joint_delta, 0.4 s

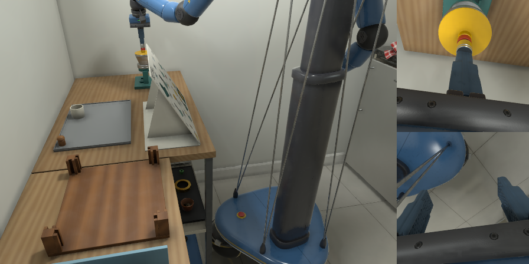R joints 0 -36 86 0 -45 130, 139 -218 722, 10 1 -99, 76 -64 8, 94. L joints 27 38 69 6 -100 -38, 616 464 1073, 17 -4 -99, 21 98 0, 0. Torso joints 827. Base. Camera -935 745 1420, 82 -30 -49, -35 -94 -2

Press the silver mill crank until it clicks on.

R491498506498495510500 L498492513499492503500 T499 B500500500
